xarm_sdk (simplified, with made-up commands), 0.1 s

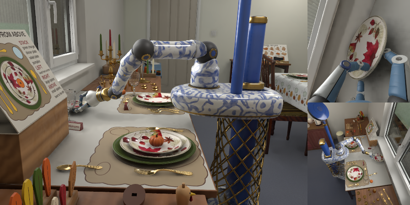R 739 -109 58, 88 -34 -33, -30 12 -95, 67, tips 0 21 126, 40 34 146, -40 33 146. Base. Camera 323 1382 457, -1 -97 -25, -100 0 2
arm.set_servo_cartesian([738.9, -109.5, 58.3, -109.0, 0.2, -111.0])
arm.set_gripper_position(403)
arm.move_thumb(0.0, 21.0, 125.6)
arm.move_index(39.8, 33.7, 146.3)
arm.move_middle(-40.3, 32.9, 146.2)
base.move(0.0, 0.0, 0.0)

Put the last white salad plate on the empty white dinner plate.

arm.set_servo_cartesian([732.6, -106.9, 72.0, -104.3, 0.1, -111.0])
arm.set_gripper_position(380)
arm.move_thumb(0.0, 30.2, 113.3)
arm.move_index(39.0, 22.8, 146.6)
arm.move_middle(-39.1, 22.8, 146.5)
base.move(0.0, -0.1, 0.0)
